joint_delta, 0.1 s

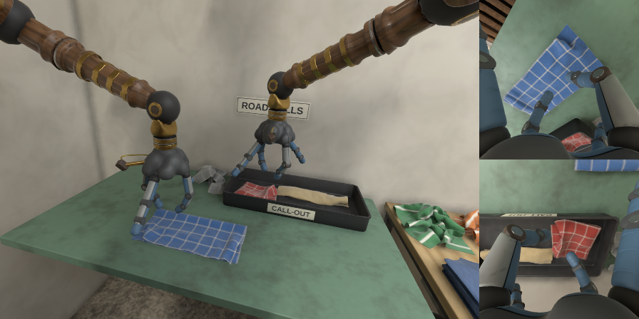R joints 28 89 -117 87 91 -63 14, 719 -122 157, -1 0 -100, 70 71 -1, 49, tips 0 -34 179, 144 0 160, 0 35 179, -145 0 158. L joints 42 81 -124 121 63 -67 -2, 487 137 98, 0 0 -100, 0 100 0, 41, tips 0 30 179, 145 0 158, 0 -30 179, -143 0 160. Torso joints 478. Base. Camera -42 -196 485, 90 22 -36, 26 -96 6

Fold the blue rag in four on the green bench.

R501499500501495503487504t500496500i503500497m500504500r500500500 L497499501498501499500499t500499500i501500499m500500500r498500498 B500500500
